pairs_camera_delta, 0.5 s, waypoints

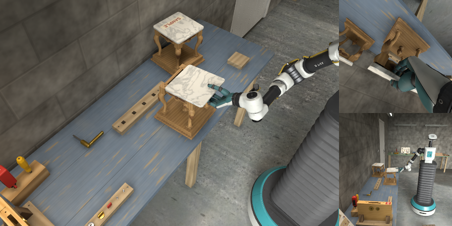R 183 -115 1373, -79 -59 18, -21 53 82, 15, tips 15 35 124, 22 64 125, 4 66 125, -13 66 122, -27 61 109. Base. Camera 1268, 0 -62 -79

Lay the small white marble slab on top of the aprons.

position x=-1 y=+1 z=+3 rotation rx=-2.3 ry=+2.3 rz=-1.9 grip=-15 thumb thumb_x=+5 thumb_y=+26 thumb_z=-11 index index_x=-1 index_y=-20 index_z=-8 middle middle_x=+0 middle_y=-11 middle_z=-4 ring ring_x=+1 ring_y=-4 ring_z=-1 little little_x=+1 little_y=-1 little_z=+0 | base forward=+0 left=+0 turn_left=+0.0
